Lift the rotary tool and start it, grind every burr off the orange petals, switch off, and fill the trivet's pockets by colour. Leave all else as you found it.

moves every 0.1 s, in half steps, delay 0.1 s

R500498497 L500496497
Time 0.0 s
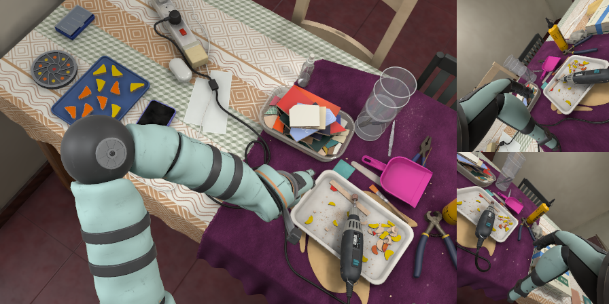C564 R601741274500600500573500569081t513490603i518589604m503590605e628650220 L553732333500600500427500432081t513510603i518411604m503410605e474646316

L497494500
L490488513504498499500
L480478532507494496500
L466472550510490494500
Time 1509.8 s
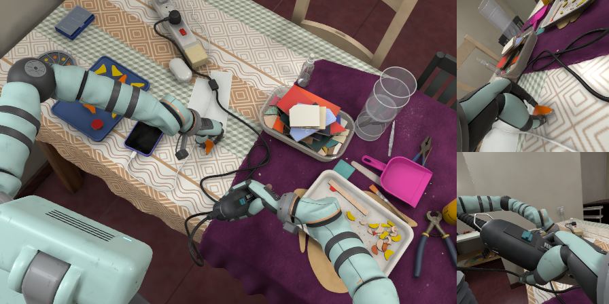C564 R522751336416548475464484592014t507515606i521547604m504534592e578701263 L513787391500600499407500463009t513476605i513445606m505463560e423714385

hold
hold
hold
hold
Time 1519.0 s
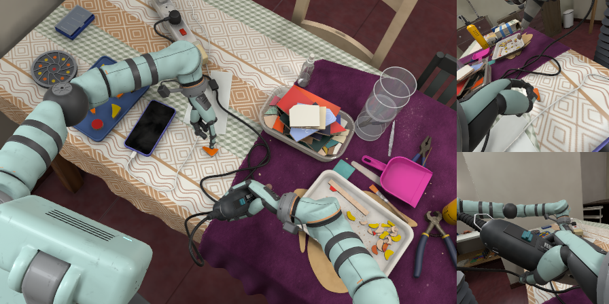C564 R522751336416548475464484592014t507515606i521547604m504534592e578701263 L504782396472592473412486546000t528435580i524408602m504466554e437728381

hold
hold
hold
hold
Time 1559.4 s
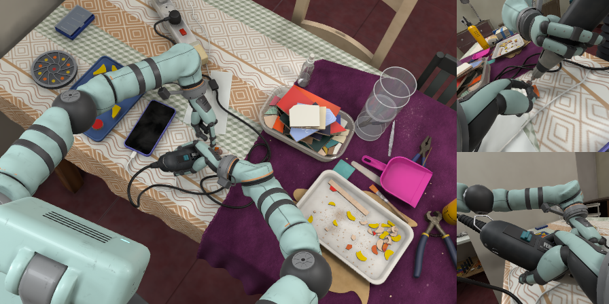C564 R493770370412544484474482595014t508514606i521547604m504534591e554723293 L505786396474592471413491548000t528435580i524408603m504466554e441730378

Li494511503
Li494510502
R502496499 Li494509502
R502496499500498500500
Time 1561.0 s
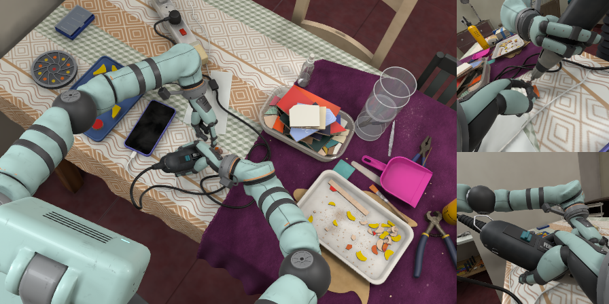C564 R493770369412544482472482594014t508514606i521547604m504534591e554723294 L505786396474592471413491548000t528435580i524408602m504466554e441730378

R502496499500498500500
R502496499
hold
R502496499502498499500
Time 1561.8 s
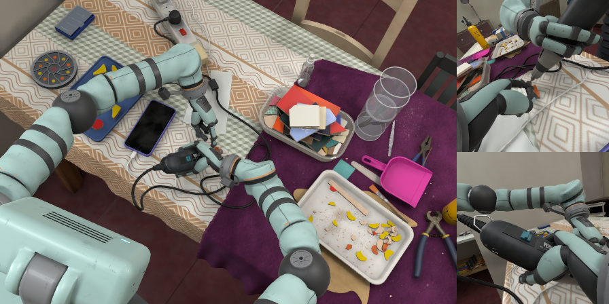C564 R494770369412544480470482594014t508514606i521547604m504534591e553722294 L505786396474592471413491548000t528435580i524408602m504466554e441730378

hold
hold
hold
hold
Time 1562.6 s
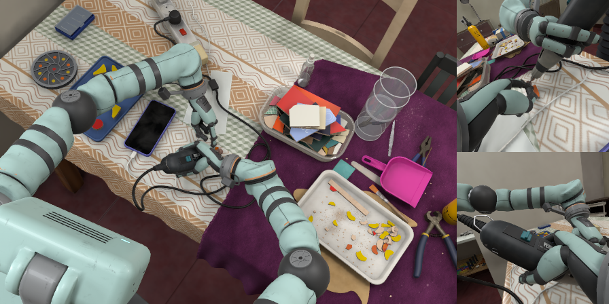C564 R494770369412544480470482594014t508514606i521547604m504534591e553722294 L505786396474592471413491548000t528435580i524408602m504466554e441730378

hold
hold
hold
R500498500
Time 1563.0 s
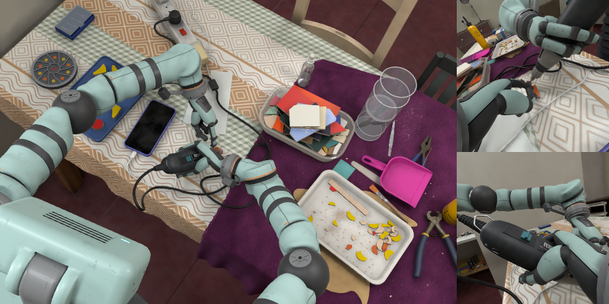C564 R494770369412544479469482593014t508514606i521547604m504534591e553723294 L505786396474592471413491548000t528435580i524408602m504466554e441730378

hold
hold
hold
hold
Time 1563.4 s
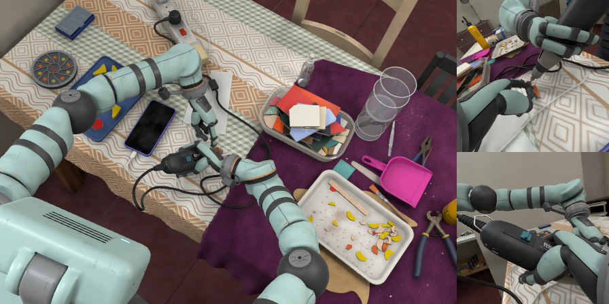C564 R494770369412544479469482593014t508514606i521547604m504534591e553723294 L505786396474592471413491548000t528435580i524408602m504466554e441730378

hold
hold
hold
hold
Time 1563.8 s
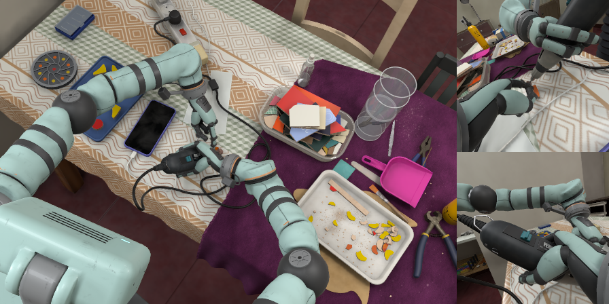C564 R494770369412544479469482593014t508514606i521547604m504534591e553723294 L505786396474592471413491548000t528435580i524408602m504466554e441730378

hold
R501496502
hold
hold
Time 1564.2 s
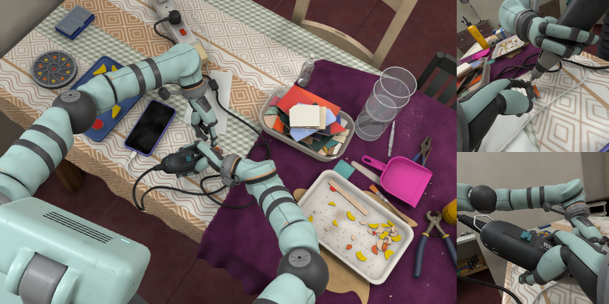C564 R494770369412544479469482593014t508514606i521547604m504534591e553723294 L505786396474592471413491548000t528435580i524408602m504466554e441730378

hold
Li494511504
hold
hold
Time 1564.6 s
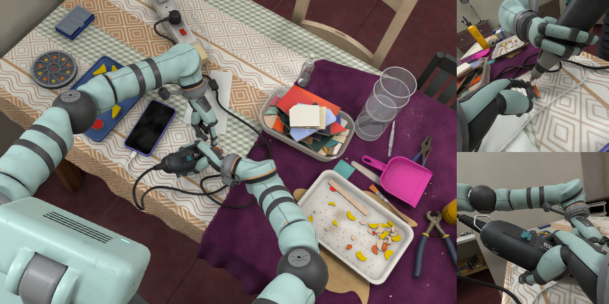C564 R494770369412544479469482593014t508514606i521547604m504534591e553723294 L505786396474592471413491548000t528435580i524408602m504466554e441730378

Li494509503
Li494510503
hold
hold
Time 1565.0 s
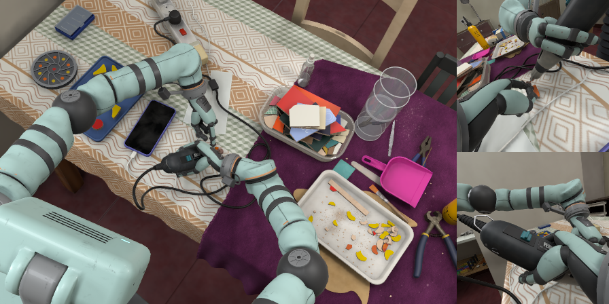C564 R494770369412544479469482593014t508514606i521547604m504534591e553723294 L505786396474592471413491548000t528435580i524408603m504466554e441730378

hold
hold
hold
Li494510502
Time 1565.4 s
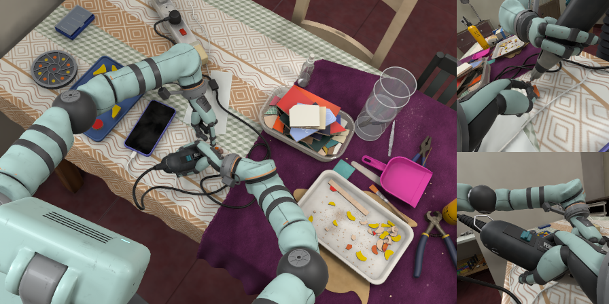C564 R494770369412544479469482593014t508514606i521547604m504534591e553723294 L505786396474592471413491548000t528435580i524408603m504466554e441730378

hold
hold
Li494511502
R500498500
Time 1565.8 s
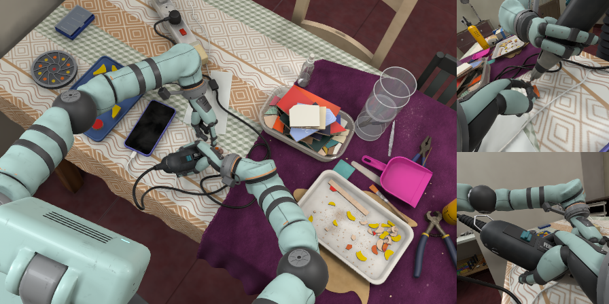C564 R494770369412544479469482593014t508514606i521547604m504534591e553723294 L505786396474592471413491548000t528435580i524408602m504466554e441730378

hold
hold
Li494510503
hold
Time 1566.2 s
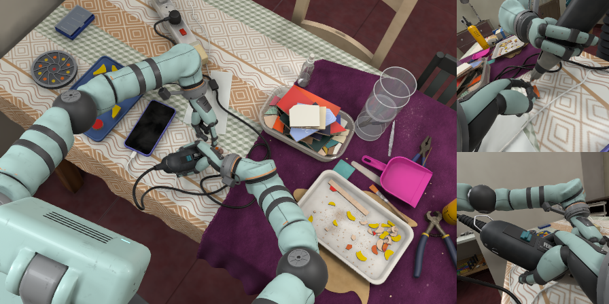C564 R494771369412544479469482593014t508514606i521547604m504534591e553723295 L505786396474592471413490548000t528435580i524408601m504466554e441730378

hold
hold
hold
R502496499500498500500 Li494511504
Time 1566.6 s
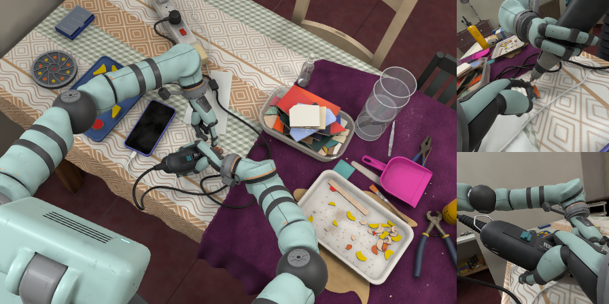C564 R494771369413544479469482593014t508514606i521547604m504534591e553723295 L505786396474592471413490548000t528435580i524408601m504466554e441730378

hold
R500496500 Li494512504
Li494511503
hold
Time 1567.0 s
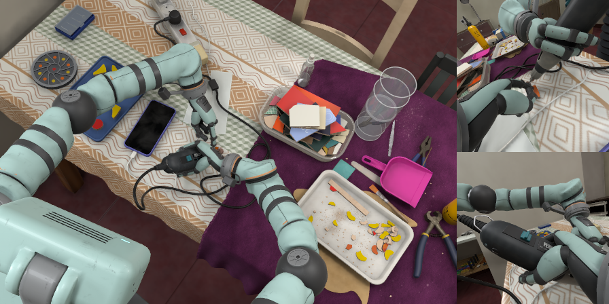C564 R494771369413544479469482593014t508514606i521547604m504534591e552723295 L505786396474592471413491548000t528435580i524408602m504466554e441730378

hold
hold
R502496499502498499500
R503496497502496499500
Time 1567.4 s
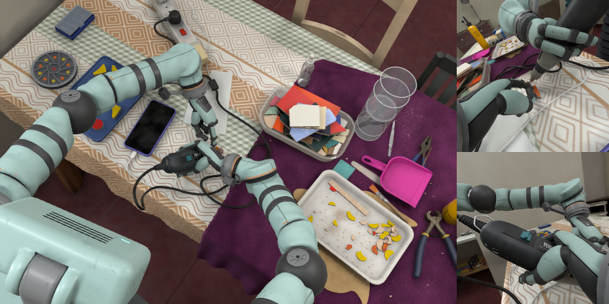C564 R494771369413544479469482593014t508514606i521547604m504534591e552723295 L505786396474592471413491548000t528435580i524408602m504466554e441730378

R503496497500496500500 Li494510503
R502494499500496500500
R502494499
hold
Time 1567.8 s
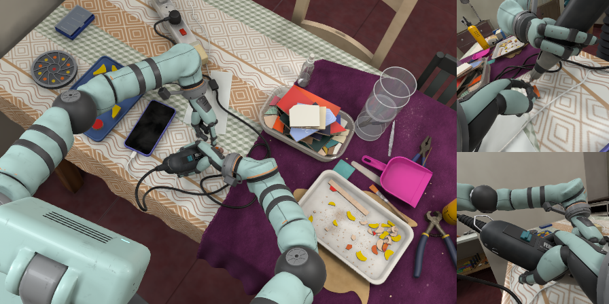C564 R495770369413544477466482592014t508514606i521547604m504534591e552723295 L505786396474592471413491548000t528435580i524408602m504466554e441730378

hold
hold
R502496499500498500500
hold
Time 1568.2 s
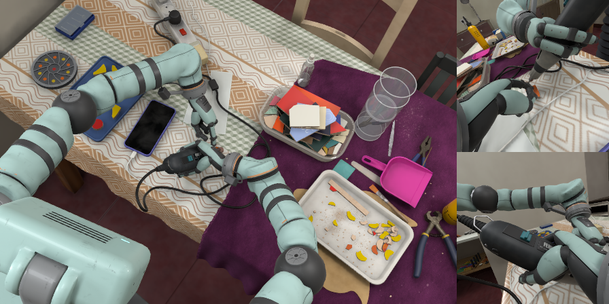C564 R495770369413544477466482592014t508514606i521547604m504534591e552723295 L505786396474592471413491548000t528435580i524408602m504466554e441730378

hold
hold
hold
R502496499500498500500
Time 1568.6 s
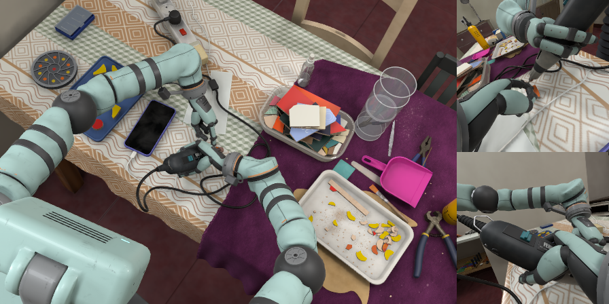C564 R495770369413544476466482592014t508514606i521547604m504534591e551723295 L505786396474592471413491548000t528435580i524408602m504466554e441730378

hold
Li494510502
hold
hold
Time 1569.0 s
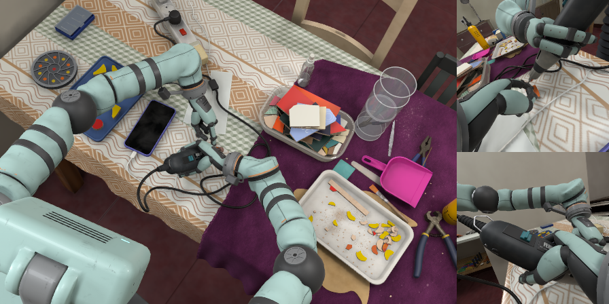C564 R495770369413544476465482592014t508514606i521547604m504534591e551723296 L505786396474592471413491548000t528435580i524408602m504466554e441730378

R502498499500498500500
Li494510503
R500496497
R500496497500498500500
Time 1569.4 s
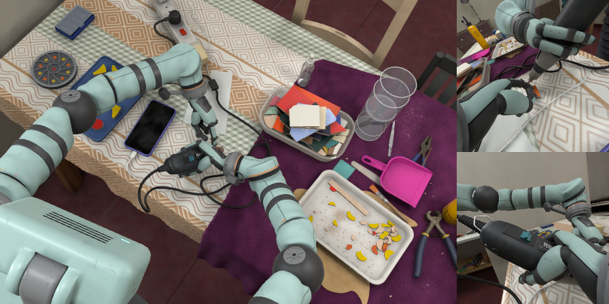C564 R495770369413544475465482592014t508514606i521547604m504534591e551723296 L505786396474592471413491548000t528435580i524408601m504466554e441730378

hold
Li494511504
R502496499502498499500 Li494512504
Li494511503
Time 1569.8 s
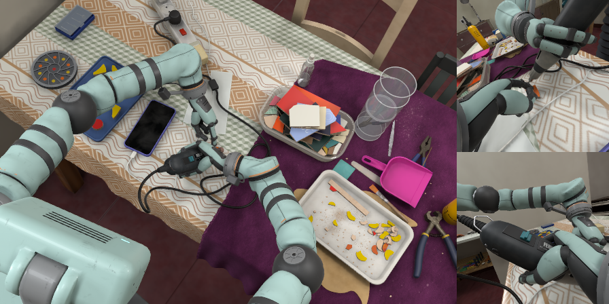C564 R495770368414544475464482592014t508514606i521547604m504534591e551723296 L505786396474592471413491548000t528435580i524408602m504466554e441730378

R502496499500498500500
hold
R502496499500498500500 Li494510503
hold
